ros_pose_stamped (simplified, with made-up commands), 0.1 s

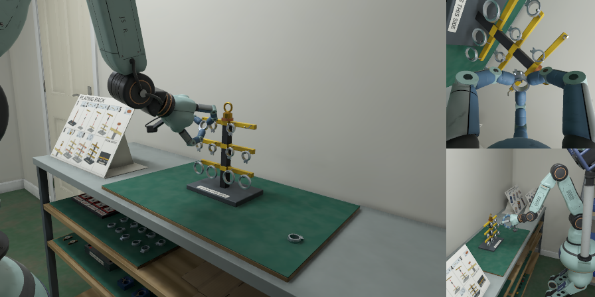R 526 104 229, 91 0 -41, 40 15 90, 23, tips 0 -19 131, 16 10 131, -17 10 131. Base. Camera -63 -444 356, 75 62 -23, 64 -77 4
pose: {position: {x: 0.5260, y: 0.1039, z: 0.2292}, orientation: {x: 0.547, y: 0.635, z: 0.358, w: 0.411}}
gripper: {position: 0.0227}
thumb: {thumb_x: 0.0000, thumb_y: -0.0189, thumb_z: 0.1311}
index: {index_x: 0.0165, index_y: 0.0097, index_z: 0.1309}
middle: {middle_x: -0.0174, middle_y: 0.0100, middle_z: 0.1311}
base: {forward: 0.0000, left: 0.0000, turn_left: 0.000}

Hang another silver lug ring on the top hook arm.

pose: {position: {x: 0.5356, y: 0.1452, z: 0.2341}, orientation: {x: 0.405, y: 0.689, z: 0.306, w: 0.518}}
gripper: {position: 0.0080}
thumb: {thumb_x: 0.0000, thumb_y: -0.0061, thumb_z: 0.1222}
index: {index_x: -0.0014, index_y: -0.0003, index_z: 0.1169}
middle: {middle_x: 0.0016, middle_y: -0.0011, middle_z: 0.1170}
base: {forward: -0.0001, left: 0.0001, turn_left: 0.000}
